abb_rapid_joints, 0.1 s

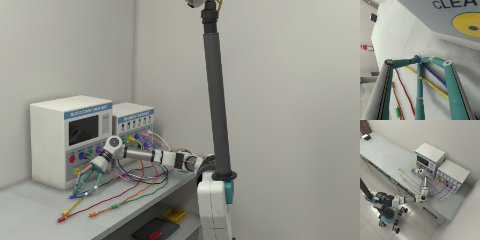R joints 66 63 -50 83 -64 65 -57, 682 -233 913, 35 71 -62, -27 -55 -79, 7, tips 0 -11 199, 8 4 199, -8 4 199. Torso joints 222. Base. Camera -2 1280 1660, 15 -96 -23, -98 -17 6
MoveAbsJ [66.0,63.1,-50.1,83.2,-64.2,64.7,-57.1], vmax, fine, tool0;
g_MoveTo 6.5;
Set_thumb [0.0,-10.5,199.2];
Set_index [8.5,3.8,199.2];
Set_middle [-8.3,3.9,198.9];
Set_torso [221.8];
Set_base [0.0,0.0,0.0];

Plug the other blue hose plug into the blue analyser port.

MoveAbsJ [67.2,63.3,-49.9,83.3,-64.4,65.7,-56.1], vmax, fine, tool0;
g_MoveTo 0.0;
Set_thumb [0.0,-2.9,196.8];
Set_index [-1.0,-0.3,196.0];
Set_middle [0.8,-0.2,195.8];
Set_base [-0.1,0.0,0.0];
